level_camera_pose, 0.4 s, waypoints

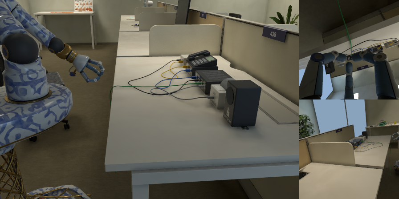R -239 378 1249, 78 61 10, 41 -62 67, 16, tips 0 -16 132, 14 8 133, -14 8 133. Base. Camera 1195, 0 37 93, 100 0 0
R440595562578561510541438567016t500500500i500500500m500500500 B500500500

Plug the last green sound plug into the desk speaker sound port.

R437613564580559506519465592016i501500500m499500500
